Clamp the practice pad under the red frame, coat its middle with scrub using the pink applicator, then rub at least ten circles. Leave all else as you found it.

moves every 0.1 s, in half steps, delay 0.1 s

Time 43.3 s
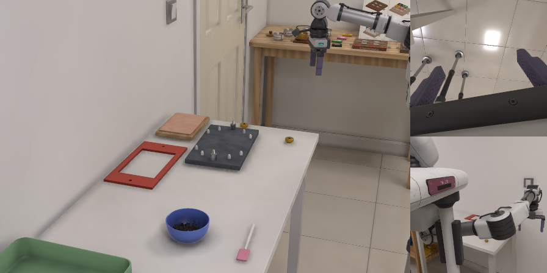C524 R606663782500600500498500600110e688621749

hold
B501501499
B503505497
B506510494
B510515491
B513520488
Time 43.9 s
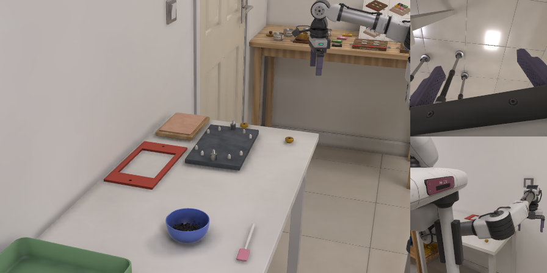C524 R606663781500600500499500600110e688621747

B516524485
B518528483
B521532481
B523535479
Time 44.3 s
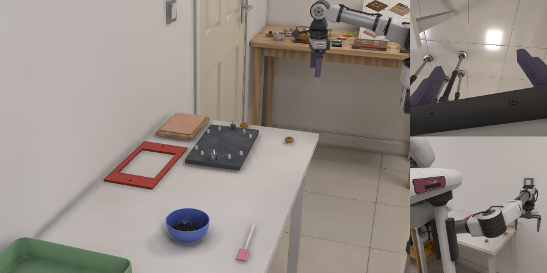C524 R604663776500600500503500600110e685621739

B525538477
B526540475
B528542474
B529543473
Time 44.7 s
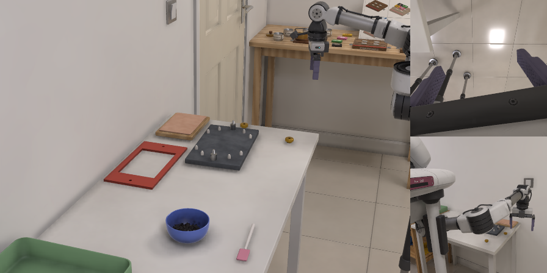C524 R602663768500600500509500600110e680621726

B529544473
B529544473
B529544473
B528543474
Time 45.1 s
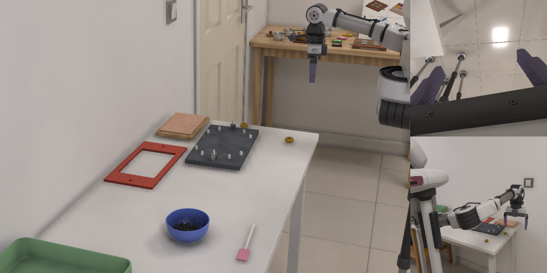C524 R599663760500600500517500599110e673621711

B527541475
B525538476
B524536478
B522533480
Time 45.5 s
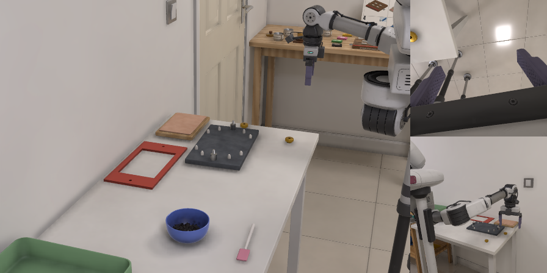C524 R595662751500600500525500597110e665621697

B519530482
B516525484
B514521487
B511517490
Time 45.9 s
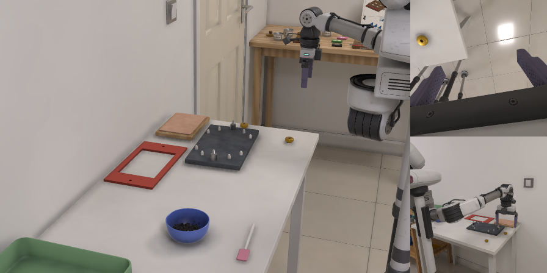C524 R591662746500600500530500595110e659621688

B508512493
B504507496
hold
hold
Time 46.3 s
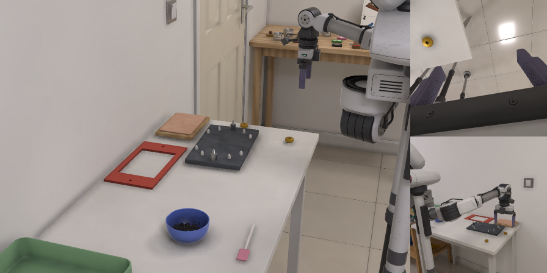C524 R590662743500600500532500595110e656621684

hold
hold
hold
R484504499501492502500
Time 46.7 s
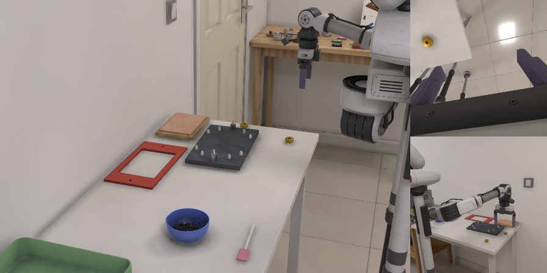C524 R590663743500600500532500595110e656621684

R462508497503484501500
R436514498505472502500
R417518497506462503500e459510526
R398522495507454505500e448508530
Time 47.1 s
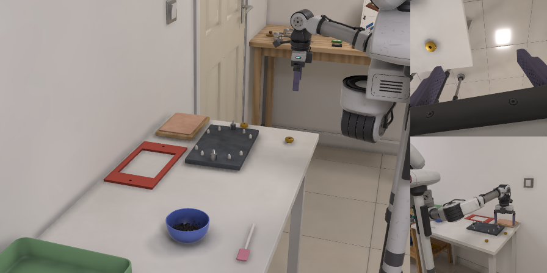C524 R580665743498600502517498598110e653622686

R386524495509450504500
R379524494509448504500
R377524495509446504500e426520532
R379524494509446504500e422514528
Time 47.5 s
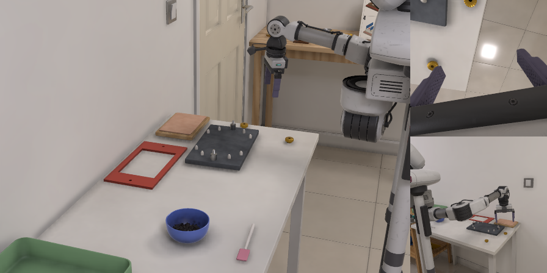C524 R556669742494600507481492598110e640626693

R380524496510448506500e422516523
R381526493510448506500e418518521
R379524494510446506500
R379524494510446506500
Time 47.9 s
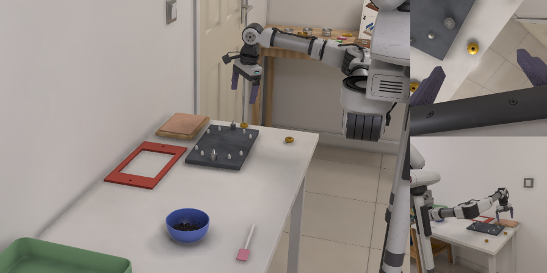C524 R531675740487599510446485583110e623629699

R381524493509448504500e411520507
R381524493509448504500e410518500
R385522493510450506500e406516498
R400522494509456504500e417516492
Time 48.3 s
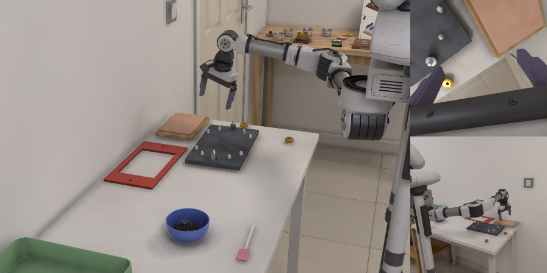C524 R506680739480598509419478555110e603633700

R418518496506464503500e429512490
R442510497505474504500
R463506499504484503500
R482504500503492501500
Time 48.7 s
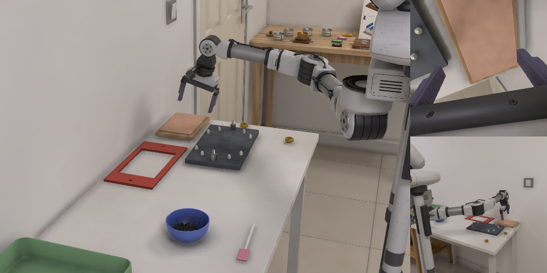C524 R490683738476597508409475533110e588636698

hold
hold
hold
hold
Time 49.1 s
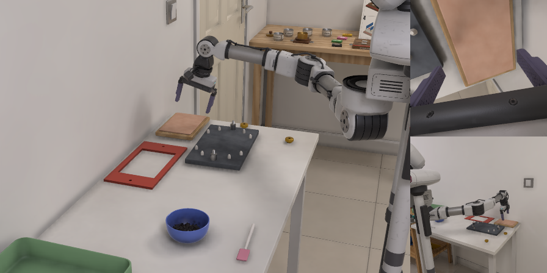C524 R489683738476597508408474531110e586637698

R495526496
R489550492
R486560491
R490552494
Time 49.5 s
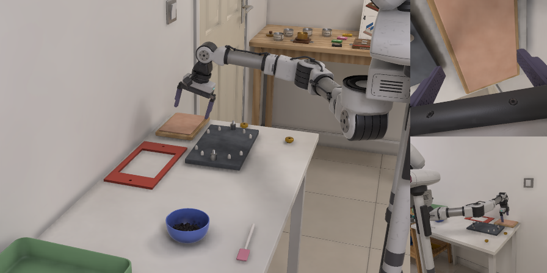C524 R487690737476597508408474531110e586639698

R494542497e496518500
R492534502e496510497
R485522506
R477512508
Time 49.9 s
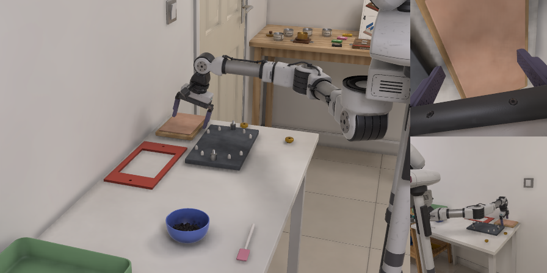C524 R486698736476597508408474531110e584644698

R472508508
R471510509
R469512510
R467512511
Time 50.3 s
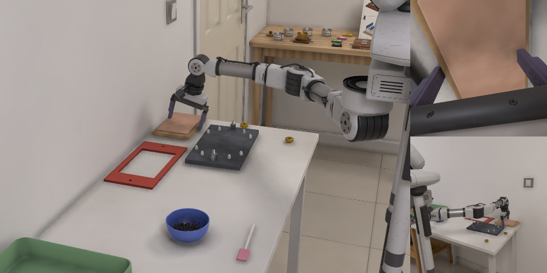C524 R481700738477597508408475531110e578645696

R467506511
R469504510
R470502507
R472502506
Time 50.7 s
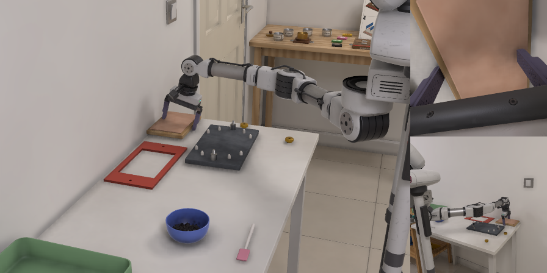C524 R476701740477597508408476531110e569645692

R478502505
hold
hold
R490500503502500508500
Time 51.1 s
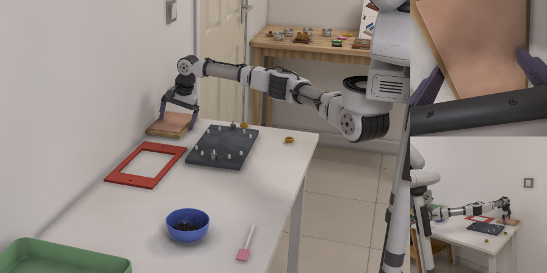C524 R474701740479597507408477531110e563645689

hold
hold
R490496503502500508500
R490492503503500510500
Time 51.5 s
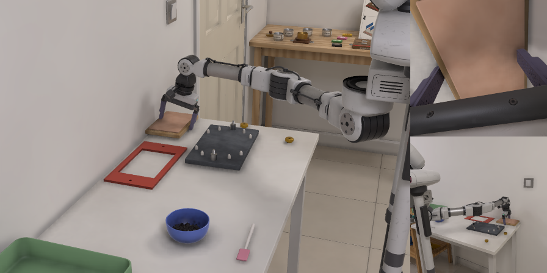C524 R473701741477597508408476531110e564645689

R490486503504500512500
R491482500505500513500
R492482502506500515500
R492480502507500517500
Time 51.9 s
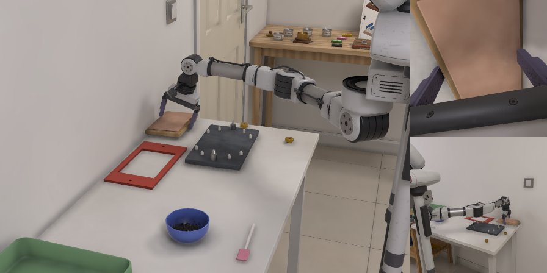C524 R473699741472595509409470530110e568646692

R495476503508500523500e560498523
R498472501510500531500
R500468500512500536500
R500468500513500538500
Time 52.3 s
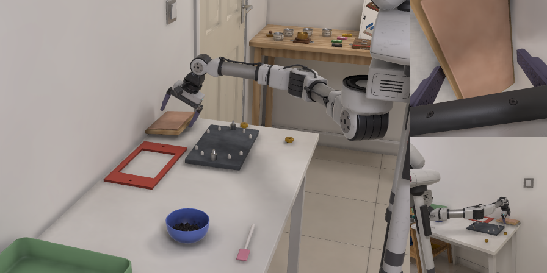C524 R474695740457589514416455529110e580646696

R498464501513500538500
R494464501512500535500
R490464503510500527500e539512504
R488468502508500519500e522502502
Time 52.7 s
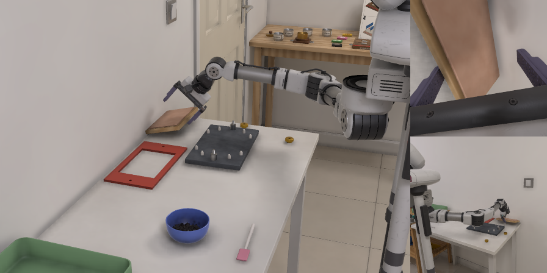C524 R474688740437575521429434524110e596651700

R492480502e505496502
R496492500500500504500e504498500
hold
R500500500500500500460
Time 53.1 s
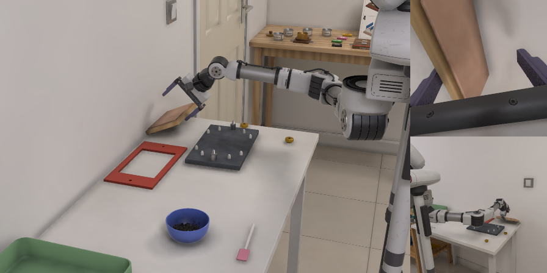C524 R473685741433571523433429523110e598650700

R500500500500500500460
R500498500500500500460
hold
R498498501500500500460
R496496502501500502460
